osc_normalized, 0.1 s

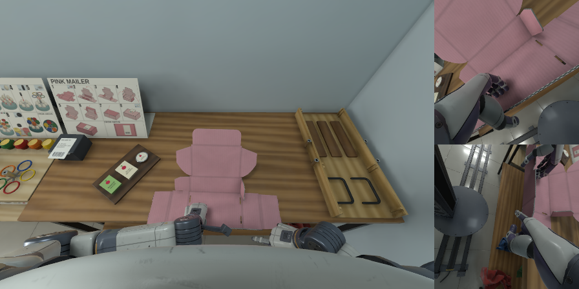R 179 -230 815, -14 -31 -94, 41 85 -34, 0, tips 26 83 87, 27 146 94, 6 40 64, -10 37 59, -21 38 54. L 266 57 804, -19 0 -98, -98 5 19, 61, tips 15 -9 125, 22 -85 125, 4 -84 125, -12 -83 122, -27 -85 110. Base. Head 0 54. Camera 121 0 1525, 58 0 -81, 0 -100 0

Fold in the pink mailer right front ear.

[0.007, -0.003, 0.003, 0.000, 0.000, 0.000, 1.00, 0.000, 0.000, 0.000, 0.000, 0.000, 0.000, 0.000, 0.000, 0.000, 0.000, 0.000, 0.000, 0.000, 0.000, 0.000, 0.000, 0.000, 0.000, 0.000, 0.000, 0.000, -0.10, 0.000, -0.011, -0.006, -0.001, 0.014, -0.005, -0.001, 0.007, -0.006, 0.000, 0.000, 0.000, 0.000, 0.000, 0.000, 0.000, 0.000, 0.000, 0.000, 0.000]
